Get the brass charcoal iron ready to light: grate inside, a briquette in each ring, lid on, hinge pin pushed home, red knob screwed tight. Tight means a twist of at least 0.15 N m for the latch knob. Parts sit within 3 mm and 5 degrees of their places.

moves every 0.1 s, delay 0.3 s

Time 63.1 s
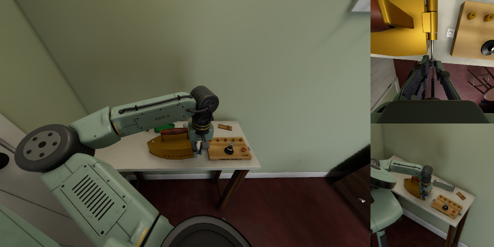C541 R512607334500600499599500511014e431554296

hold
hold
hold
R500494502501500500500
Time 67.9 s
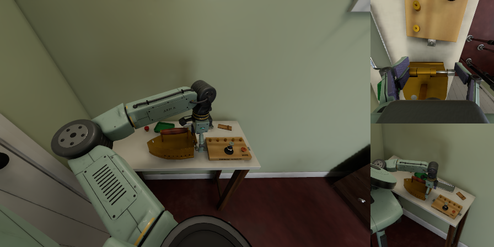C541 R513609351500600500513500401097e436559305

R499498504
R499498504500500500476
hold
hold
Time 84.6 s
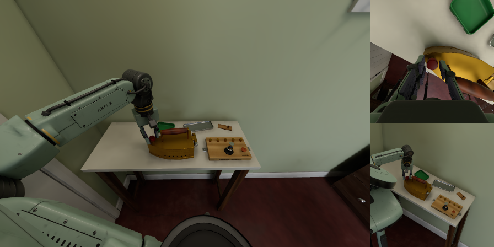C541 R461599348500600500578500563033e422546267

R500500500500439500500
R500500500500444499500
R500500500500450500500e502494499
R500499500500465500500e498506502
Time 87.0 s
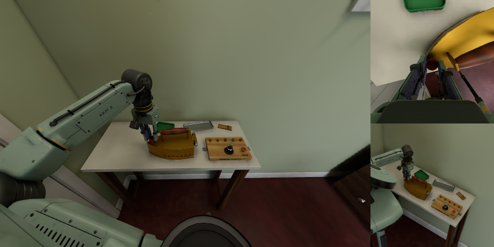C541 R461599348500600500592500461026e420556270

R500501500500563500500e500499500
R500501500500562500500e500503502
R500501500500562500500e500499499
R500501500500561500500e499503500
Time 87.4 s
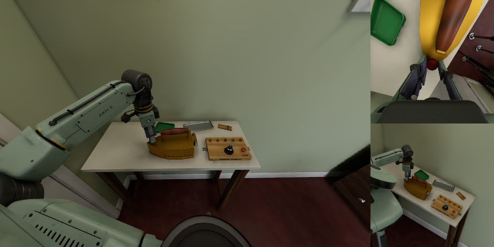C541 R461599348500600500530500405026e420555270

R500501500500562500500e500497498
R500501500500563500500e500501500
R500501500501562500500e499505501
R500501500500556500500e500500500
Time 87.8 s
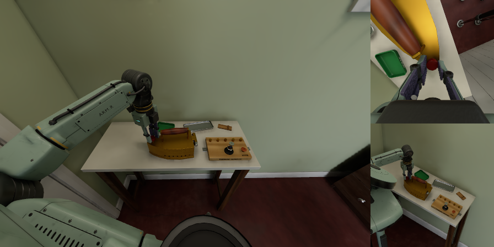C541 R461599348500600500447500415026e420555270

R500501500500550500500e500500500
R500501500500537500500
R500501500500523500500
R501501500500511500500
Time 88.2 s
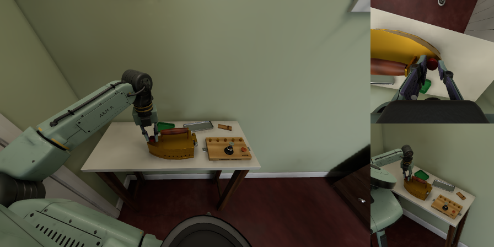C541 R461599348500600500401500484026e420556270

hold
hold
R501501500500494500510e501495499
R501501500500485500507
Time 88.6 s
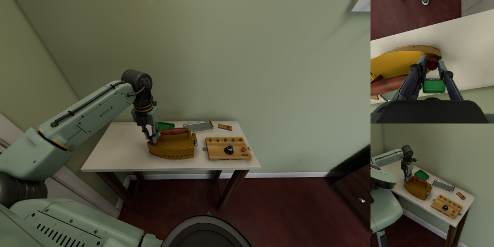C541 R461599348500600500402500520026e420557270

R500500500500471500500
R500500500500459500500e502488495
R500500500500448500500e504481494
R500500500500441500500e505478492
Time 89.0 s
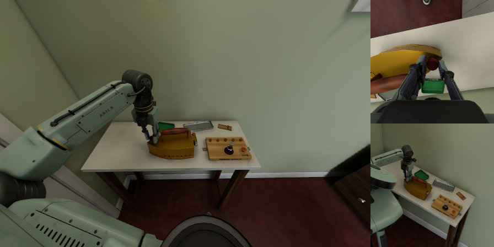C541 R461599348500600500401500513031e420556270

R499499501500439500500e506478493
R500499500500439500500e503489496
R500499500500438500500
R500501500500439500500e500500500
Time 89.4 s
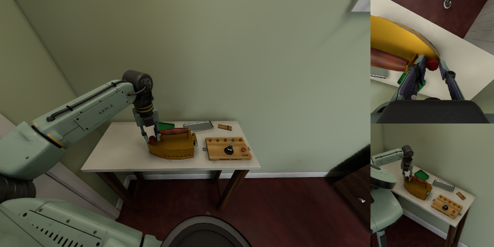C541 R461599348500600500415500447033e421549268

R500500500500437500500e500500499
R500500500500439500500e499503500
R500500500500438500500
R500500500500439500500e499501500
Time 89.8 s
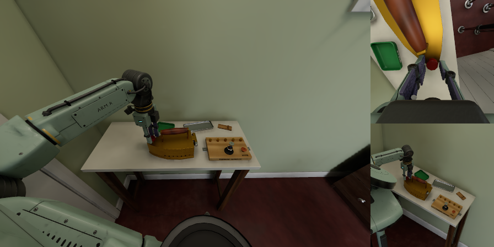C541 R461599348500600500486500401033e423546267

R500500500500439500500
R500500500500438500500e499503501
R500500500500439500500e500501500
R500500500500438500500e499503501
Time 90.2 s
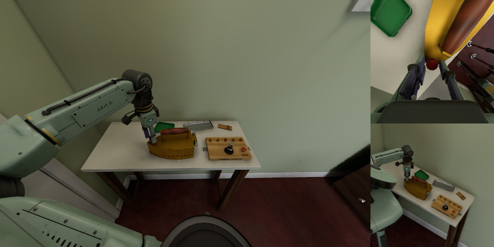C541 R461599348500600500566500425033e423545267

R500500500500439500500e500499500
R500500500500438500500e499502500
R500500500500439500500
R500500500500437499500e500501500
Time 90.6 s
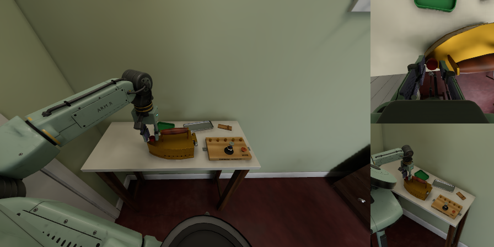C541 R461599348500600500600500502033e422546267

R500500500500439500500e500501500
R500500500500438500500e499504501
R500500500500438500500e500499500
R500500500500440500500e500500500
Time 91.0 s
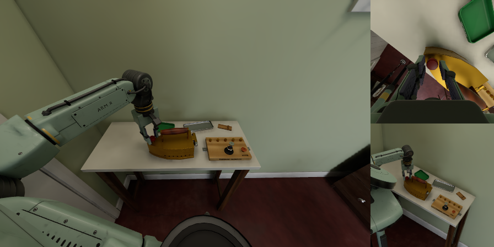C541 R461599348500600500571500571033e423545267

R500500500500443500500e500500500
R500501500500450500500
R500500500500464500500
R500500500500479500489
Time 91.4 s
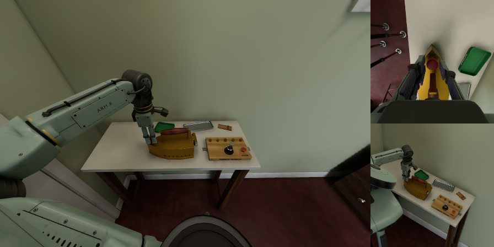C541 R461599348500600500481500598033e422546267

R500499500500496500500
R500500500500510500500
R500500499500528499500
R500500500500542500500e495515504
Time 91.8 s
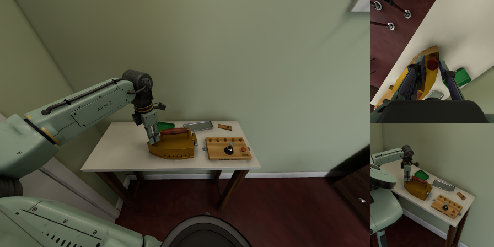C541 R461599348500600500433500575032e423544267

R500500500500552500495
R500500500500558500500e495518506
R500500499500562500500
R500500499500563500500e497514504
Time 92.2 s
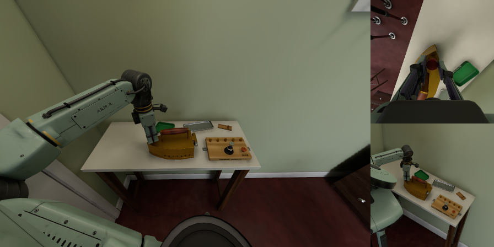C541 R461599348500600500454500589026e422548267

R500500499500561500500e500503501
R500500500500562500500e499504501
R500500500500563500500e500499500
R500500500500563500500e500500500
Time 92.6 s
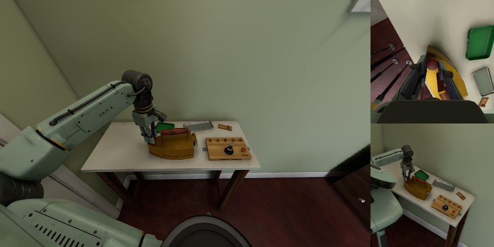C541 R461599348500600500543500590026e420555270

R500500500500562500500e500499499
R500500500500562500500e500499499
R500500500500563500500e499503500
R500500500500562500500e500499499
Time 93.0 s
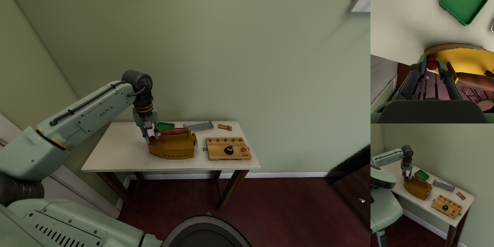C541 R461599348500600500597500524026e420555270

R500500500500561500500e499502499
R500500500500562500500e500496497
R500500500500562500500e500500500
R500500500500563500500e500498499
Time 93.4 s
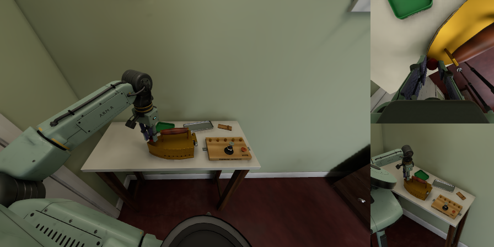C541 R461599348500600500581500441026e420556270

R500500500500563500500e500500500
R500500500500562500500e499505501
R500500500500563500500e500500500
R500500500500561500500e499503500
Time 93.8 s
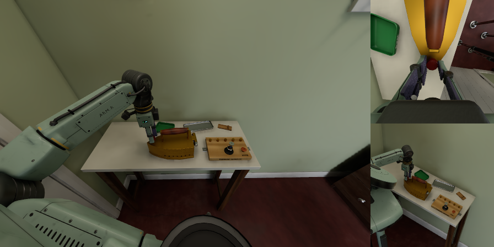C541 R461599348500600500506500400026e420555270

R500500500500562500500e500497498
R500500500500561499500e500499499
R500500500500557499500
R501500500500551500500e498512504
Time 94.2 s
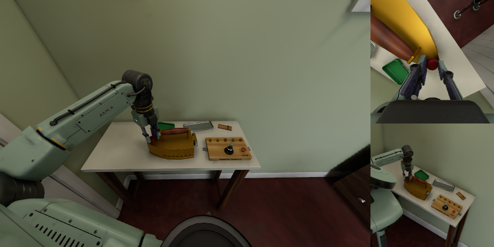C541 R461599348500600500435500424026e420556270

R501500500500536500500
R501500500500523500500
R500500500500511500500
R500500500500504500500
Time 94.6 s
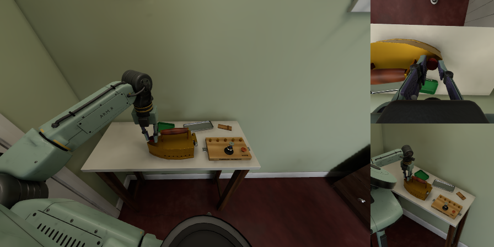C541 R461599348500600500400500504026e419558271

hold
hold
R501500500500494500510
R501500500500485500507e500494496
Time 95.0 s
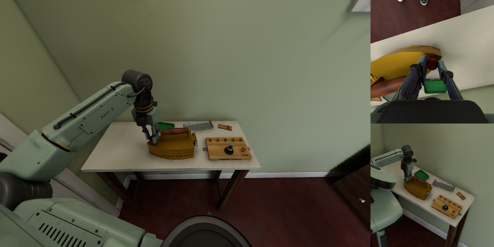C541 R461599348500600500403500525026e419560271

R500500500500471500500
R499500499500457500500e502486494
R500500500500447500500e503483494
R500499500500442500500e504480493
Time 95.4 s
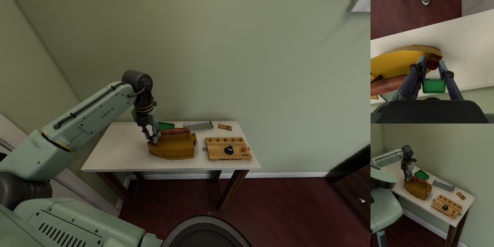C541 R461599348500600500401500516031e419559271

R500500500500438500500e505479493
R500500500500436500500e506478493
R500500500500438500500
R500499500500437500500e501494498
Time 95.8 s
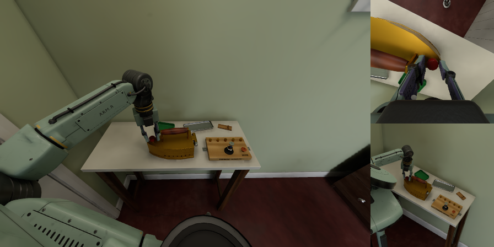C541 R461599348500600500414500450033e421552269

R500500500500438499500e499501499
R500500500500437499500e499503500
R500501500500438500500e500501500
R500500500500437500500e500501500
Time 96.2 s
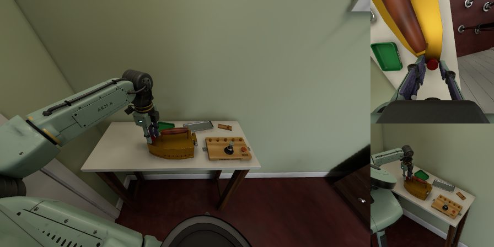C541 R461599348500600500484500401033e422546267

R500500500500442500500
R500500500499450500500e499502501
R500500500499462500500
R500500500500477500484
